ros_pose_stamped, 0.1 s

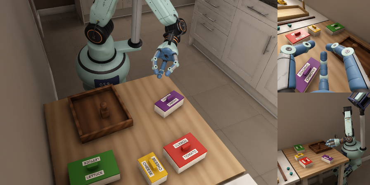R 390 179 192, 77 -55 -31, -63 -68 -36, 24, tips 0 -32 147, 12 7 147, -12 7 147. Base. Camera 1048 -93 744, -71 20 -68, 27 96 0
pose: {position: {x: 0.3902, y: 0.1789, z: 0.1918}, orientation: {x: 0.709, y: -0.392, z: 0.583, w: 0.066}}
gripper: {position: 0.0237}
thumb: {thumb_x: 0.0000, thumb_y: -0.0319, thumb_z: 0.1467}
index: {index_x: 0.0120, index_y: 0.0069, index_z: 0.1470}
middle: {middle_x: -0.0119, middle_y: 0.0069, middle_z: 0.1470}
base: {forward: 0.0000, left: 0.0000, turn_left: 0.000}

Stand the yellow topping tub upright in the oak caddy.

pose: {position: {x: 0.4015, y: 0.1576, z: 0.1711}, orientation: {x: 0.697, y: -0.487, z: 0.519, w: 0.092}}
gripper: {position: 0.0234}
thumb: {thumb_x: 0.0000, thumb_y: -0.0323, thumb_z: 0.1469}
index: {index_x: 0.0116, index_y: 0.0068, index_z: 0.1468}
middle: {middle_x: -0.0116, middle_y: 0.0068, middle_z: 0.1468}
base: {forward: 0.0001, left: 0.0000, turn_left: 0.000}
